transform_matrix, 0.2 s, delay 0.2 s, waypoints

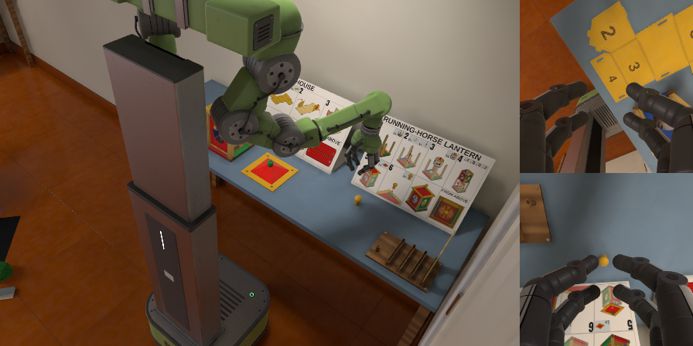R 392 -367 231, 0 2 -100, 3 100 2, 13, tips 19 -15 147, 18 15 147, -18 15 147, -18 -15 147. L 336 505 282, 0 0 -100, 84 -55 0, 39, tips 18 28 146, 18 -27 147, -18 -27 147, -18 27 147. Base. Camera -667 -729 1160, 59 44 -68, 62 -78 4
right matrix: -1.000 0.031 0.001 0.392 0.031 0.999 0.018 -0.367 0.000 0.018 -1.000 0.231; gripper: 0.013; thumb: 0.019 -0.015 0.147; index: 0.018 0.015 0.147; middle: -0.018 0.015 0.147; ring: -0.018 -0.015 0.147
left matrix: 0.547 0.837 -0.002 0.336 0.837 -0.547 -0.002 0.505 -0.003 -0.001 -1.000 0.282; gripper: 0.039; thumb: 0.018 0.028 0.146; index: 0.018 -0.027 0.147; middle: -0.018 -0.027 0.147; ring: -0.018 0.027 0.147
base: 0.000 0.000 0.000

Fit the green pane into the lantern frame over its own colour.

right matrix: -1.000 0.024 0.001 0.375 0.024 1.000 0.012 -0.420 -0.001 0.012 -1.000 0.230; gripper: 0.014; index: 0.018 0.014 0.146; middle: -0.018 0.014 0.146; ring: -0.018 -0.015 0.146
left matrix: 0.554 0.833 -0.006 0.337 0.833 -0.554 -0.003 0.504 -0.006 -0.004 -1.000 0.282
